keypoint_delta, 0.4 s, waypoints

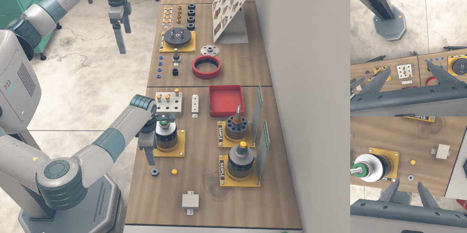R -146 976 663, 0 100 0, -5 0 -100, 64. L -251 756 1076, 0 100 0, 5 0 100, 128. Base. Camera 1094, -5 76 65, 100 6 0

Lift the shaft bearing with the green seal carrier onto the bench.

R527405583499501501499500501 L500500500 B500500500
